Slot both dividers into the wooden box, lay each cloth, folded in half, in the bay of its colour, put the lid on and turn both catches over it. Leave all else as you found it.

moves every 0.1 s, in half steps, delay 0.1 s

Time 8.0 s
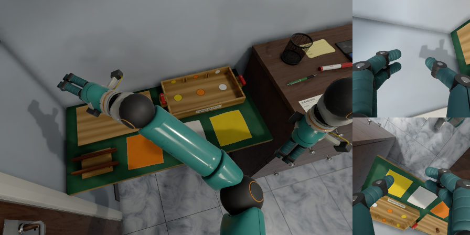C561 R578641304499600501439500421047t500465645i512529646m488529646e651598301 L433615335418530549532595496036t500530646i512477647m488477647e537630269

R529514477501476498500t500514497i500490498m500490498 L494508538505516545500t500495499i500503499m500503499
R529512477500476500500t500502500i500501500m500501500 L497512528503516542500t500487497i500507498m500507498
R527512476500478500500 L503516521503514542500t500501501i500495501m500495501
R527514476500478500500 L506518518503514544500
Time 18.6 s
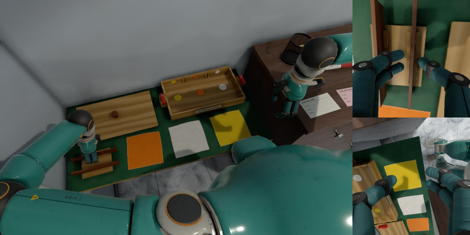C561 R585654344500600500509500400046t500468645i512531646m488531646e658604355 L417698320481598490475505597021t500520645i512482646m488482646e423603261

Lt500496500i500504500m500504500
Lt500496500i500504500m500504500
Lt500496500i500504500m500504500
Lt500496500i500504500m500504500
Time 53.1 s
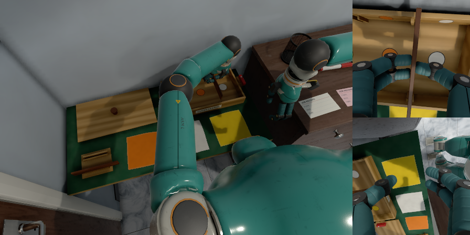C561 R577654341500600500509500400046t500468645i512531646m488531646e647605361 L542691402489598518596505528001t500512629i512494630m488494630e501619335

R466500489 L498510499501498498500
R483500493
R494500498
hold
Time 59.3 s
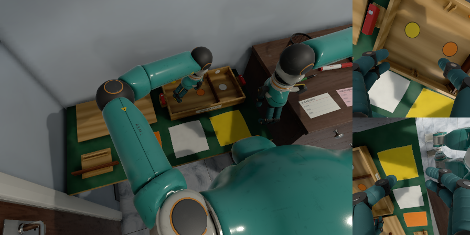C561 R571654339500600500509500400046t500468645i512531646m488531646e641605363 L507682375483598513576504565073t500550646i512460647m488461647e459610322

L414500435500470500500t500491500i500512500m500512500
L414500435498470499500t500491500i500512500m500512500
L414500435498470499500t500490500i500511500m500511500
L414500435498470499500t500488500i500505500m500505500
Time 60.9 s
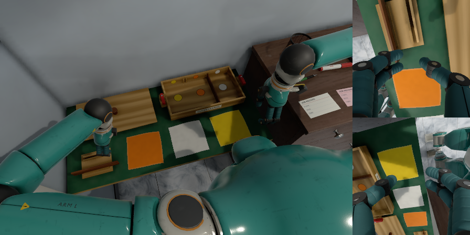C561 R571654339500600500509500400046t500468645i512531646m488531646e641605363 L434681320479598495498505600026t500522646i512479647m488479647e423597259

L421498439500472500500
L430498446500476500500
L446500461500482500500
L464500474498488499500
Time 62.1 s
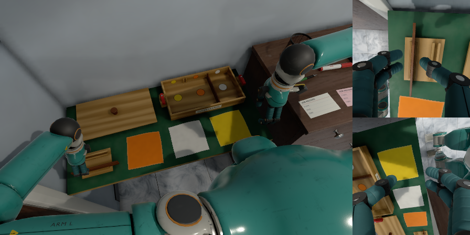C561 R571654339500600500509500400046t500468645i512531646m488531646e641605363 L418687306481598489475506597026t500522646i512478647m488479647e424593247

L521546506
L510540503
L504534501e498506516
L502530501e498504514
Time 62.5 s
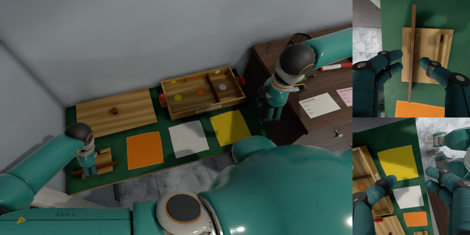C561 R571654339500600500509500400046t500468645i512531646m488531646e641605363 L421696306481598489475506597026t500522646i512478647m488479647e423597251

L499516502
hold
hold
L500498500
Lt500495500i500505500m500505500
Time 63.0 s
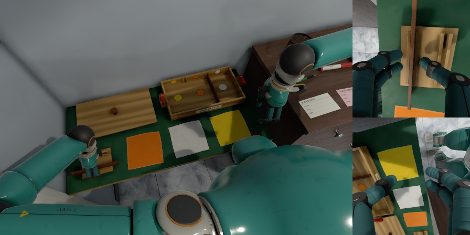C561 R571654339500600500509500400046t500468645i512531646m488531646e641605363 L421698306481598490475505597026t500522646i512478647m488479647e423598252

hold
Lt500494500i500506500m500506500
Lt500494500i500506500m500506500
Lt500494500i500506500m500506500
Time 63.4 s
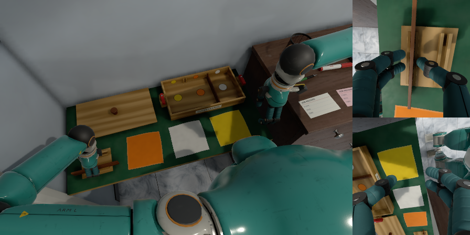C561 R571654339500600500509500400046t500468645i512531646m488531646e641605363 L421698306481598490475505597014t500516646i512484647m488485647e423598252

Lt500494500i500506500m500506500
Lt500494500i500506500m500506500
Lt500494500i500506500m500506500
Lt500499499i500502499m500501499
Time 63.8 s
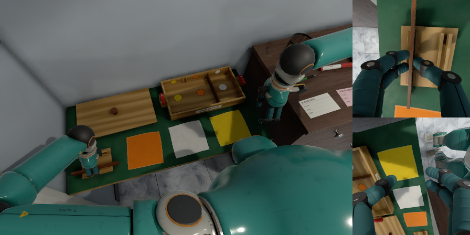C561 R571654339500600500509500400046t500468645i512531646m488531646e641605363 L421698306481598490475505597003t500510646i512490647m488490647e423598252

Lt500494496i500505497m500505497
Lt500488493i500509495m500509495
Lt500484492i500512495m500512495
hold
hold
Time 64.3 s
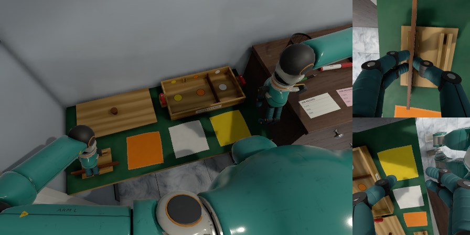C561 R571654339500600500509500400046t500468645i512531646m488531646e641605363 L421698306481598490475505597001t500509645i512491646m488491646e423598252

L500480500
L500460500
L500446500500502500500
L502440501500504500500
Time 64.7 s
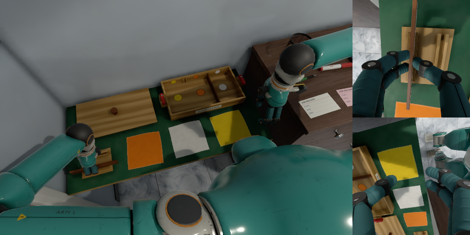C561 R571654339500600500509500400046t500468645i512531646m488531646e641605363 L421694307481598490475505597001t500509645i512491646m488491646e423596250

L510428509500508500500
L524428519500516500500
L547450540500526500500
L567478560500534500500
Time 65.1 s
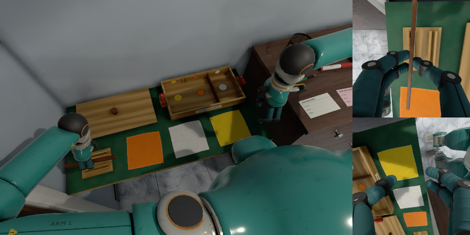C561 R571654339500600500509500400046t500468645i512531646m488531646e641605363 L424678309480598492484505599001t500509645i512491646m488491646e425591247

L578494571498538499500
L579498573498538499500
L582498572500536500500
L582498572500538500500e507518587
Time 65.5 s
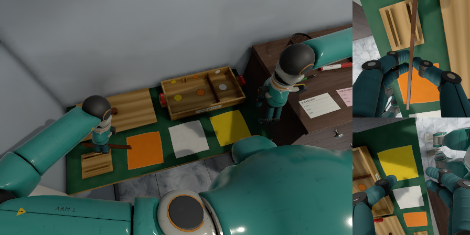C561 R571654339500600500509500400046t500468645i512531646m488531646e641605363 L441677324479598497512506599001t500509645i512491646m488491646e424597264

L582498572500538500500
L580498572500538500500
L580496572502538499500
L581500570501538498500
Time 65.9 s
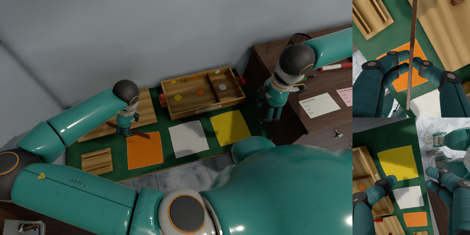C561 R571654339500600500509500400046t500468645i512531646m488531646e641605363 L456676338478598503536506593001t500509645i512491646m488491646e426600278

L582498572500536500500
L581498574500536500500e544510582
L580498572500538500500
L580496572502538501500
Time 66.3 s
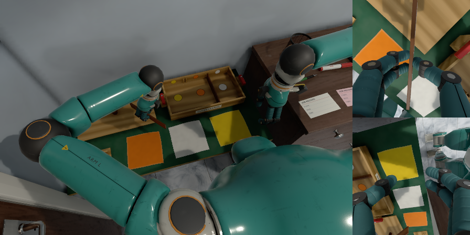C561 R571654339500600500509500400046t500468645i512531646m488531646e641605363 L474676354480598508560505580001t500509645i512491646m488491646e434604296

L581500570502538501500
L580498572500538500500
L580496572500538500500
L579500569501538498500
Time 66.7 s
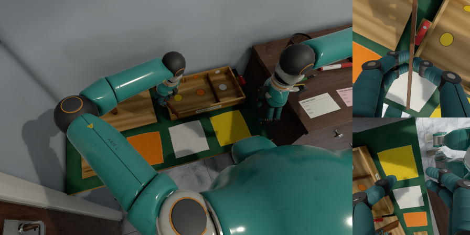C561 R571654339500600500509500400046t500468645i512531646m488531646e641605363 L492675369483598513580506559001t500509645i512491646m488491646e446606312

L570506563502534499500
L558516555502528501500
L548526546502522501500
L541530540500518500500
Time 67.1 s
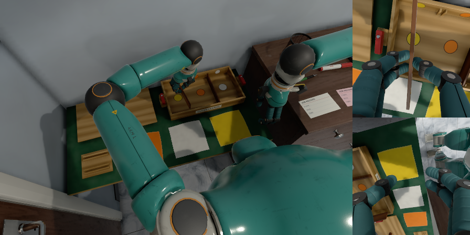C561 R571654339500600500509500400046t500468645i512531646m488531646e641605363 L507677383488598517593505537001t500509645i512491646m488491646e460609323

L531530529500514500500
L523526521502510501500
L511516511
hold
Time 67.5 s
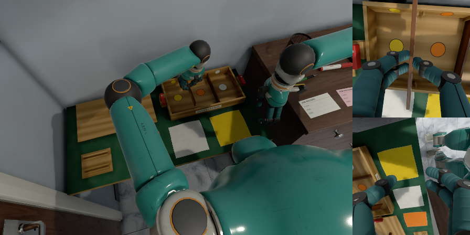C561 R571654339500600500509500400046t500468645i512531646m488531646e641605363 L515684390489598519596505526001t500509645i512491646m488491646e468613327

hold
hold
L502508501
L505516504498500499500
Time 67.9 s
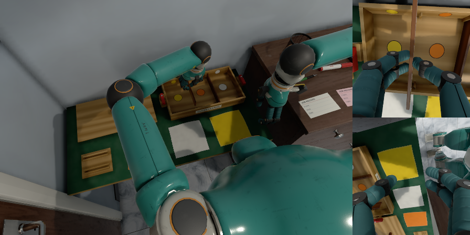C561 R571654339500600500509500400046t500468645i512531646m488531646e641605363 L515684390489598519596505526001t500509645i512491646m488491646e468613327

L505522504t500486494
L505520504
L504524501
L502528501
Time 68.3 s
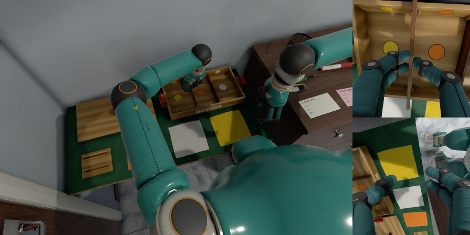C561 R571654339500600500509500400046t500468645i512531646m488531646e641605363 L516688391490598518596505526001t500509645i512491647m488491646e470616328

L500532500
L500534500
L500532500
L500528500
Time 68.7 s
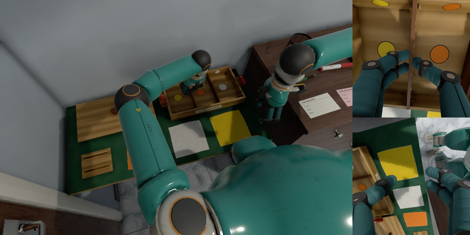C561 R571654339500600500509500400046t500468645i512531646m488531646e641605363 L516695391490598518596505526001t500509645i512491647m488491646e471619328

L500518500
hold
hold
hold
Lt500493497i500506498m500506498
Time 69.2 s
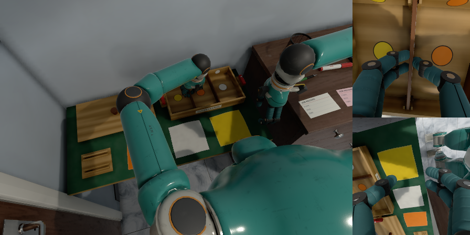C561 R571654339500600500509500400046t500468645i512531646m488531646e641605363 L516699391490598518596505526001t500509645i512491647m488491646e472622328

Lt500499500i500501500m500501500
Lt500502500i500499500m500499500
Lt500503500i500497500m500497500
Lt500503499i500496499m500496499
Lt500507500i500493500m500493500
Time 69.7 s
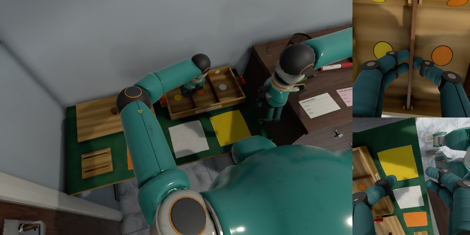C561 R571654339500600500509500400046t500468645i512531646m488531646e641605363 L516698391490598518596505526005t500512646i512489647m488489647e472622328

Lt500506500i500495500m500495500
hold
hold
hold
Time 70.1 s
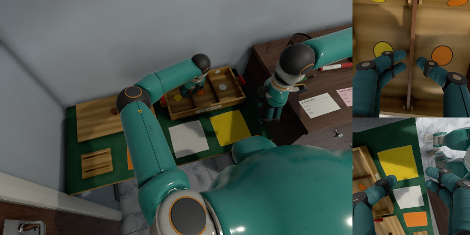C561 R571654339500600500509500400046t500468645i512531646m488531646e641605363 L516698391490598518596505526018t500518646i512483647m488483647e472622328

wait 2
R497504503 L500480500t500508500i500492500m500492500
R492508506 L500458500t500514500i500486500m500486500
R489510509 L502438501m500487500
R487512511 L501432498
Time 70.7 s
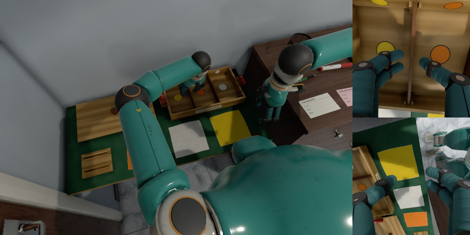C561 R570654340500600500509500400046t500468645i512531646m488531646e640606363 L516694391490598519596505526030t500525646i512477647m488477647e471619328

R486516513 L500432492498494499500
R484518514 L498442483499486498500
R481518516498498499500 L499464479499476498500
R479520517 L499484479497468495500
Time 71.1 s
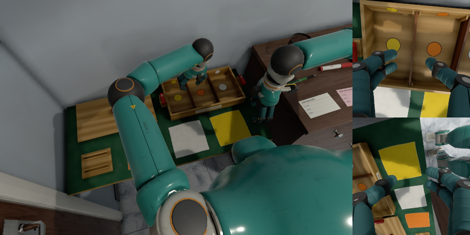C561 R566658343500600500509500400046t500468645i512531646m488531646e637609364 L516679389489598517594504533045t500532646i512470647m488469647e468611327

R476524520 L499498479497464495500
R474526520499500502500 L498502477497464495500
R474526520 L499504475497464495500e491496495
R476524520 L499504473497464495500
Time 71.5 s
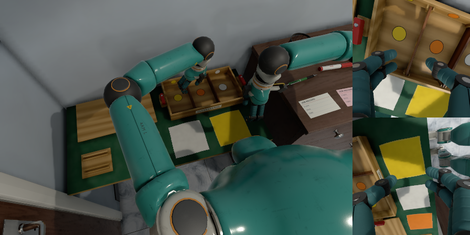C561 R561664347500600498510498401046t500468645i512531646m488531646e633613365 L516678383489599512582502557046t500532646i512469647m488469647e467611327

R475524522500498500500 L497504472497464495500
R473526522 L497506472498464493500
R474526520 L497506472497464495500
R476526520 L497506472497464495500
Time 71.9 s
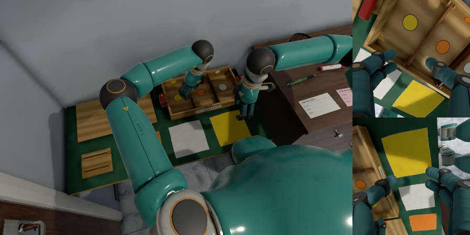C561 R557668351500600498511498401046t500468645i512531646m488531646e630615366 L515679378490599508567501574046t500532646i512469647m488469647e464611325

R476526520498498499500 L499506473497464495500
R474524520 L499506473497464495500
R476524520 L499504473497464495500
R478524521 L497504472498464493500
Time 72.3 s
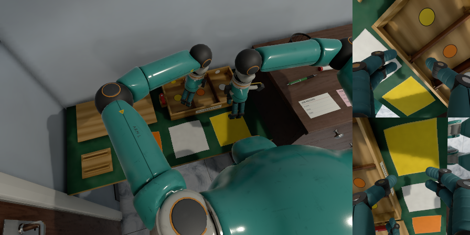C561 R551674356501600497512497401046t500468645i512531646m488531646e625618366 L515680372492600504544500590046t500532646i512469647m488469647e462612324

R479522517499500502500 L497504472498464493500
R479518515 L497506472497464495500
R482516514 L499506473497464495500
R486514513 L499506473497464495500
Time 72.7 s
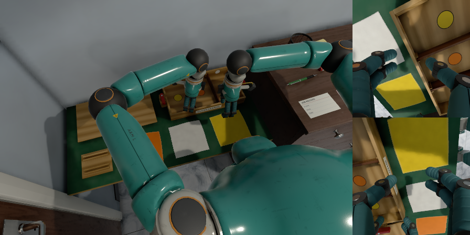C561 R546679360500600497512497401046t500468645i512531646m488531646e620622366 L514681365496600500515501599046t500532646i512469647m488469647e457614321

R489512511500498500500 L498504477497466495500
R490512508 L498502479497472495500
R492510506500500500500 L498502483499480498500
R495506505 L499502489499486498500
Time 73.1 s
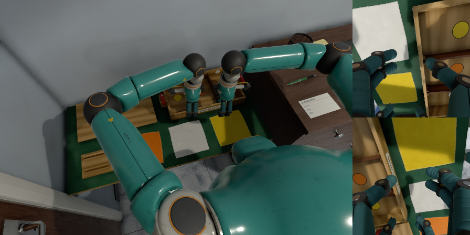C561 R544682362500600497513497401046t500468645i512531646m488531646e618623366 L514682360500600497492503600046t500532646i512469647m488469647e454615318

L501502496
hold
L500500500500500500500
hold
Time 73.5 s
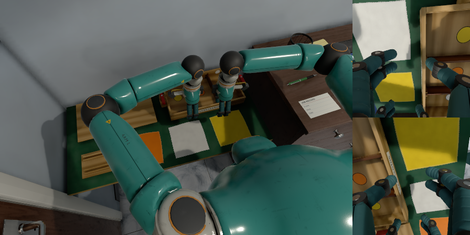C561 R543682363500600497512497401046t500468645i512531646m488531646e618623366 L514682359500600497487503599046t500532646i512469647m488469647e453616318

L500500500 B499500501
B492503505
R500500500 B478508512
B463512520
B452515526
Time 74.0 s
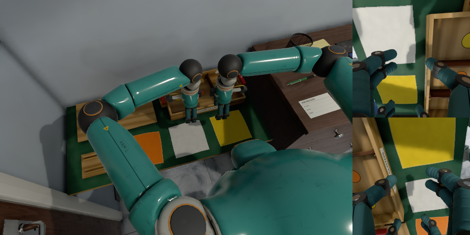C561 R540683357500600496515496401046t500468645i512531646m488531646e616623362 L511683353500600496485504599046t500532646i512469647m488469647e452616312

B447517529
B449517528
B456514525
B468510518
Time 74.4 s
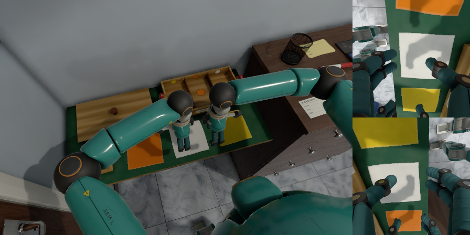C561 R532682330501600497523497403046t500468645i512531646m488531646e607623344 L503682324501600497477503597046t500532646i512469647m488469647e448616280

B483505509
hold
hold
hold
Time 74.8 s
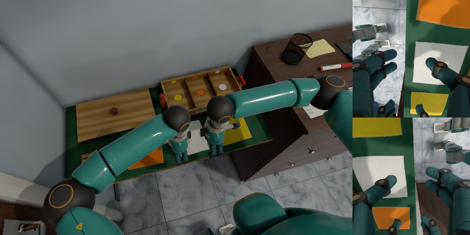C561 R530682323501600497525497403046t500468645i512531646m488531646e604623336 L502683316501600497474503597046t500532646i512469647m488469647e447616267

hold
hold
hold
hold
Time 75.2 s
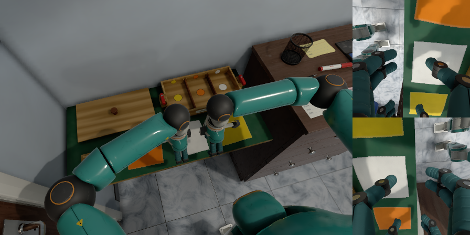C561 R530682323501600497525497403046t500468645i512531646m488531646e604623336 L502682316501600497474503597046t500532646i512469647m488469647e447616267

hold
hold
R500502500 L500502500
R499520502 L500520500
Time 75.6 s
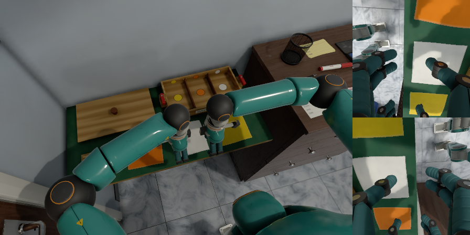C561 R530682323501600497525497403046t500468645i512531646m488531646e604623336 L502682316501600497474503597046t500532646i512469647m488469647e447616267

R500542506 L501540498
R499558508 L501556498
R499564508 L503560499
R500558506 L503552499
